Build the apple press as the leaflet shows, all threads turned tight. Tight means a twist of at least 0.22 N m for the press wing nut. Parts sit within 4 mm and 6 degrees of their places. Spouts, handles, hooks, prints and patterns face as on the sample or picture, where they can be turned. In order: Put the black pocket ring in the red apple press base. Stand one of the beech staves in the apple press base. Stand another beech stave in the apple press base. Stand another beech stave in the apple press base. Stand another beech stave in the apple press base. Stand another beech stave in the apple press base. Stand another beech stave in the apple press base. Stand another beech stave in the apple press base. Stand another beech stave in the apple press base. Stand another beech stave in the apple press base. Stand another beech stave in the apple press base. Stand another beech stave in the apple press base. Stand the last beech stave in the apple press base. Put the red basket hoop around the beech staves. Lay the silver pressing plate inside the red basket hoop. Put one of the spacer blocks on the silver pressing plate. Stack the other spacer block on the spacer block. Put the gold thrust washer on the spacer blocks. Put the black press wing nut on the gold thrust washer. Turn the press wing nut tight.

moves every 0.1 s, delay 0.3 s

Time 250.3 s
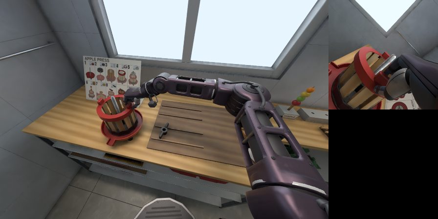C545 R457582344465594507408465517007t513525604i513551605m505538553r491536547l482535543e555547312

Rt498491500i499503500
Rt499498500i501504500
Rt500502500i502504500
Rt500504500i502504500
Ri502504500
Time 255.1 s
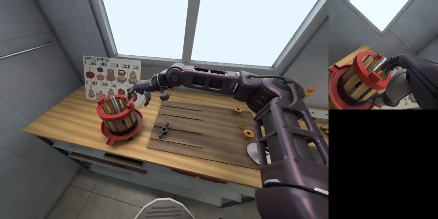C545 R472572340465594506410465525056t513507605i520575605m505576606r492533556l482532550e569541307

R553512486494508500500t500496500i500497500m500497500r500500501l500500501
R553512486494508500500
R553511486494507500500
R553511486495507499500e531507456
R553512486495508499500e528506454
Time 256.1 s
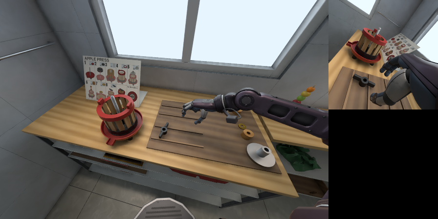C545 R526584326466594499421472554047t513510604i520569605m505570605r492534556l482533550e607549269

R553511487495508499500
R554511487495508500500
R554511487495508500500
R552512487494507499500
R552512487494507499500e499502479
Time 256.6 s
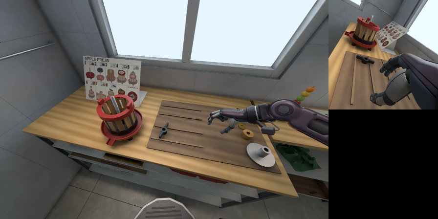C545 R554590320465594495429477567047t513510604i520569605m505570605r492534556l482533550e613551248

R553512487495508500500e499503482
R553511487495508500500e499503486
R553511487495508499500
R550511488495507499500
R545510489495507499500
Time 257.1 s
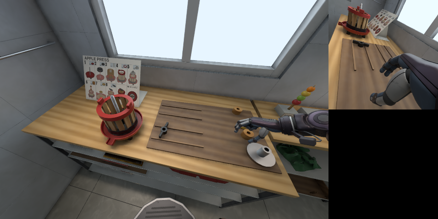C545 R582595313464593491439483578047t513510604i520569605m505570605r492534556l482533550e614550235

R533507492496505500500
R516503496
hold
R498500500500500499500
hold
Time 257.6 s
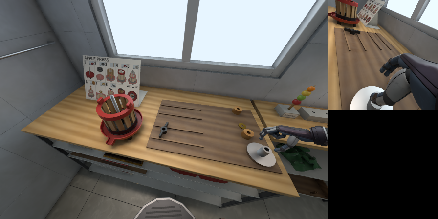C545 R606600307462592488450490586047t513510604i520569605m505570605r492534556l482533550e613550233

hold
hold
R499499501
R501504501
R503513500
R504519499
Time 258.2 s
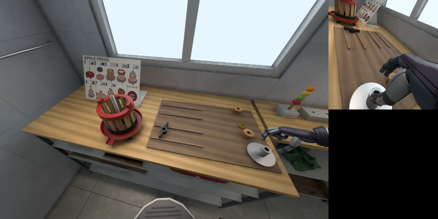C545 R607601306463592488450491586047t513510604i520569605m505570605r492534556l482533550e613550233

R503519499
R501517500
R499515500
R499511500
hold
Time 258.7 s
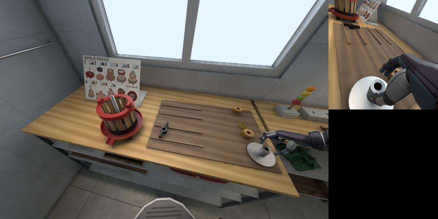C545 R608608306462592488450490586047t513510604i520569605m505570605r492534556l482533550e613551235

hold
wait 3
R498499501
R498499502
hold
hold
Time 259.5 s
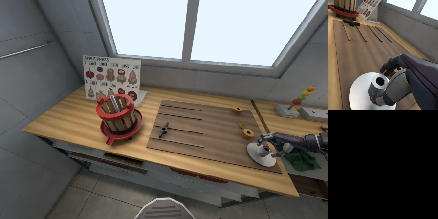C545 R609612306463592488450491586047t513510604i520569605m505570605r492534556l482533550e613551236

hold
Rt500506500i500494500m500494500
Rt500512500i500488500m500488500
hold
Rt500502500i500501500m500501500r500500499
Rt501509498i499500499m500501499r500500498l500500498
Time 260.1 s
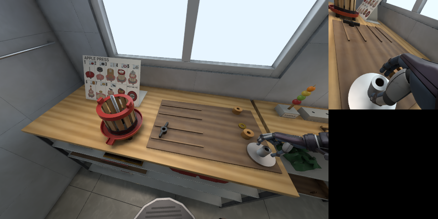C545 R608611307463592488450491586045t513511604i520568605m505569605r492534556l482533550e613551237

Rt502519495i499494498m500496498r500500497
Rt502525492i499490497m500491496l501500498
R499499500t502521493i499489497m500492497r500500498l501501498
Rt502524492i498484496m500487496r500500498
Rr500500498l500500498
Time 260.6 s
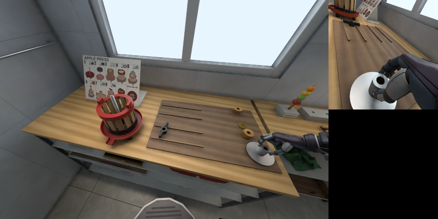C545 R608612307463592488450491586030t513520604i520562605m505561604r492534554l482533549e613551237

Rr500500498l500500498
Rr500500498
hold
R499497500t502525491r500500498l500500498
R499487499
R497476499
R489469501r500501499l500501499
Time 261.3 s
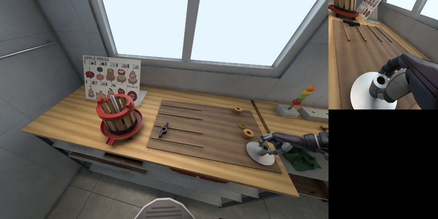C545 R608611307463592488450491586027t513521604i519561605m505560604r492534550l482534545e613551236

R479467503500501500500
R465471508500502500500
R454477511500502500500
R447482513500502500500i499486497r500501499
R446483513
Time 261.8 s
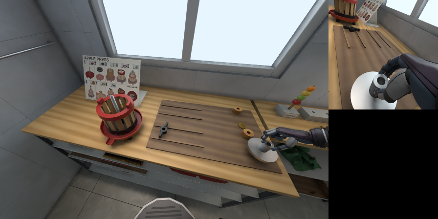C545 R604601307463592488450491586027t512521604i519560605m505560604r492534548l482534543e613550232

R447484513500502501500
R447483513500502501500
R447483513500502501500
R447483513500502500500
R448483513500503500500
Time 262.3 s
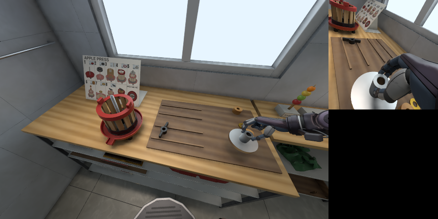C545 R580592313463592489453491588027t512521604i520560605m505560604r492535547l482535543e613548233

R447483513t505525491r499501499
R447483513501502501500e496500537
R447483513500502501500
R447483513500503501500
R447484512500503500500
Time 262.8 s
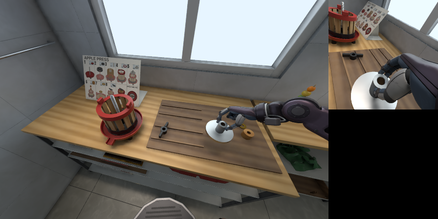C545 R553584320463592491456491589027t512521604i520560605m505560604r492535547l482535543e613549246

R448483513
R447482513500502500500
R447483513500503501500
R447483512
R448483511501502500500
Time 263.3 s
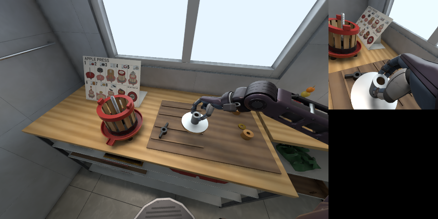C545 R527577327462592492459491591027t513520604i520560605m505560604r491536547l482535543e607551270

R448483512501502500500e463463536
R448483512500502500500e461461532
R449482512500503500500e459471529
R448483511e454485529
R448483512501502500500e451485525
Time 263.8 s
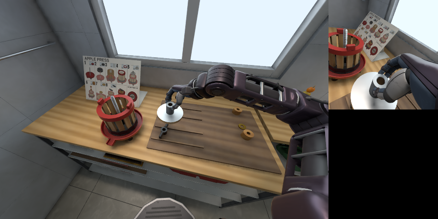C545 R500569333462592493463491592027t514520604i520560605m505560604r491536547l482535543e589545294

R447482512501502501500e450486521
R447482512501503501500e449486517
R448482511e448487513
R448483512501502500500e447488509
R449484511501502500500e448489505
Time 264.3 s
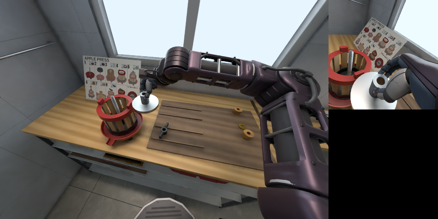C545 R474561340462592495466491594027t514520604i520560605m505560604r491536547l482535543e565534307

R451487510e449492502
R458493507e456496500
R466499504500501501500t502526491i498486496m500489497e465500499
R481501501
hold
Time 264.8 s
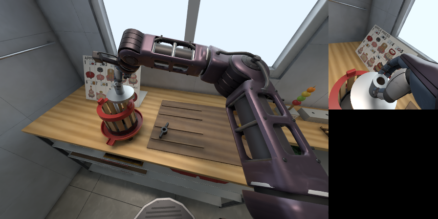C545 R449554346462592496469491595027t514520604i520560605m505560604r491536547l482535543e539528311

R501498499501500500500
hold
hold
hold
hold
